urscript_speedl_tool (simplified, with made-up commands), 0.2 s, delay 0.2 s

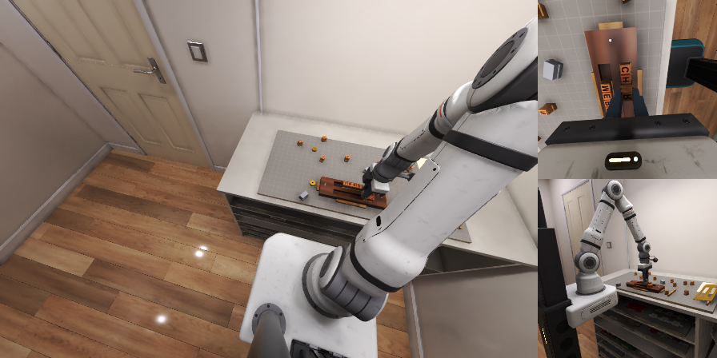R 389 637 342, 0 100 0, -23 0 -97, 18. Base. Camera 1574, 0 84 54, 100 0 0

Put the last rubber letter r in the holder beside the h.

speedl(in_tool([-0.002, 0.000, 0.022, 0.00, 0.00, 0.00]), a=5)
rq_move(255)
set_base([0.000, 0.000, 0.00])
